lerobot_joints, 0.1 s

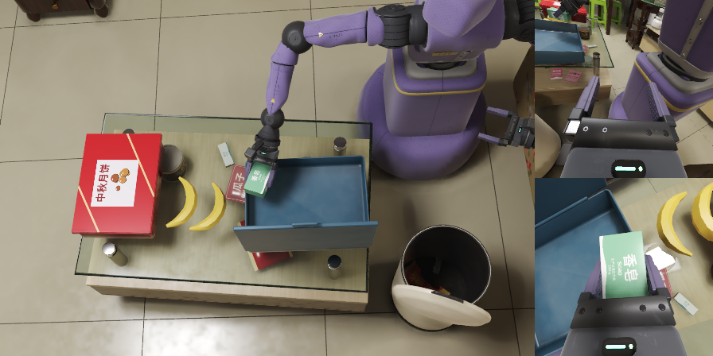R joints -31 80 13 78 4 -2 -90, 381 -526 502, 72 -27 -64, -36 -93 -1, 55. L joints 24 46 -24 101 129 -89 89, 277 89 570, -40 -91 -7, -91 39 9, 68. Torso joints 25. Camera 1076 -371 2212, -38 -7 -92, 1 100 -8
{"right_j1.pos": -30.5, "right_j2.pos": 79.7, "right_j3.pos": 13.2, "right_j4.pos": 78.2, "right_j5.pos": 3.7, "right_j6.pos": -2.0, "right_j7.pos": -89.8, "right_grip.pos": 80, "left_j1.pos": 24.1, "left_j2.pos": 45.9, "left_j3.pos": -24.0, "left_j4.pos": 100.9, "left_j5.pos": 129.1, "left_j6.pos": -88.5, "left_j7.pos": 88.8, "left_grip.pos": 100, "t1.pos": 24.7}

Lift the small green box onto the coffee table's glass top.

{"right_j1.pos": -37.0, "right_j2.pos": 77.8, "right_j3.pos": 20.1, "right_j4.pos": 80.0, "right_j5.pos": 5.9, "right_j6.pos": -9.5, "right_j7.pos": -87.6, "right_grip.pos": 66, "left_j1.pos": 24.1, "left_j2.pos": 45.9, "left_j3.pos": -24.0, "left_j4.pos": 100.9, "left_j5.pos": 129.0, "left_j6.pos": -88.5, "left_j7.pos": 88.8, "left_grip.pos": 100, "t1.pos": 24.8}
